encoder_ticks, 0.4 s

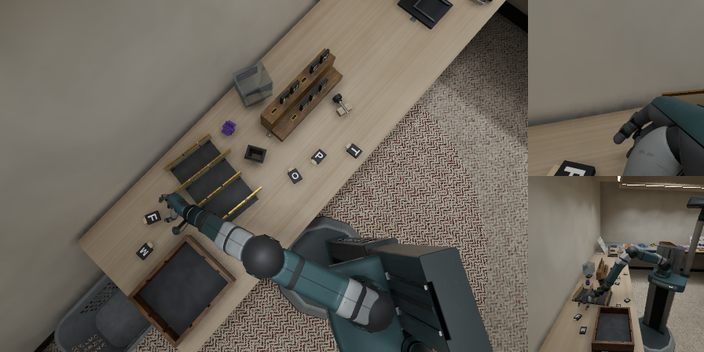R joints 40 62 89 -28 60, 636 -428 57, 72 8 -68, 11 -99 0, 39, tips 15 10 124, 15 85 126, 7 43 74. Torso joints 672. Base. Camera 291 -248 1221, -4 -18 -98, -97 23 0
2498,2757,3055,1732,2736,39,15,10,124,15,85,126,7,43,74,672,0,0,2048

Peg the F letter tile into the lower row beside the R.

2493,2766,3042,1736,2738,36,15,14,125,15,81,126,7,44,73,672,0,0,2048
